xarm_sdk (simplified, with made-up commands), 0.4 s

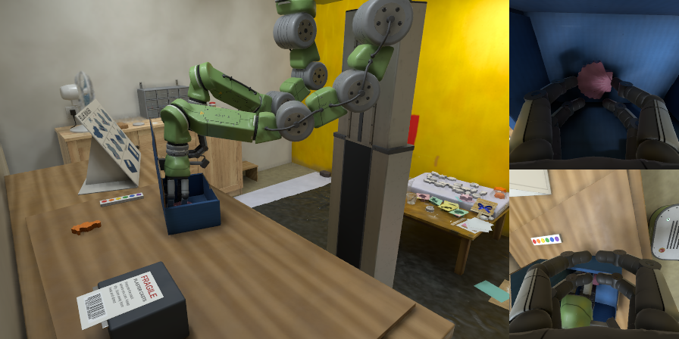R 508 -148 131, 30 -3 -95, -95 10 -30, 4, tips 18 -10 130, 18 10 131, -18 10 131, -18 -11 131. L 575 -25 33, 13 -1 -99, 9 100 0, 47, tips 18 31 147, 18 -31 147, -18 -22 145, -18 22 145. Base. Camera 719 849 442, -39 -86 -34, -91 42 -2
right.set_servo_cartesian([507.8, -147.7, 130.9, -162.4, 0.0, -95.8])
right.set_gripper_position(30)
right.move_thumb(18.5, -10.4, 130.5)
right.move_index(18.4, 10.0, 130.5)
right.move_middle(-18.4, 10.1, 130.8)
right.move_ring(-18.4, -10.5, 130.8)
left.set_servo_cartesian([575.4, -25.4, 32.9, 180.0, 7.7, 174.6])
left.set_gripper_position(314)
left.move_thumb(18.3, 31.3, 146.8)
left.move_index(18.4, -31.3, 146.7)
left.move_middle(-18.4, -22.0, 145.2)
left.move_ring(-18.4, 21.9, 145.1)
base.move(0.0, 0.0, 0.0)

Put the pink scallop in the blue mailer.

right.set_servo_cartesian([508.1, -147.7, 130.8, -162.4, 0.0, -95.7])
right.set_gripper_position(32)
right.move_thumb(18.5, -10.4, 130.9)
right.move_index(18.4, 10.3, 130.7)
right.move_middle(-18.4, 10.4, 131.0)
right.move_ring(-18.4, -10.3, 131.1)
left.set_servo_cartesian([575.4, -25.6, 34.2, 179.9, 7.6, 174.6])
left.set_gripper_position(324)
left.move_thumb(18.3, 32.8, 146.9)
left.move_index(18.4, -32.8, 146.8)
left.move_middle(-18.4, -23.6, 145.2)
left.move_ring(-18.4, 24.4, 145.1)
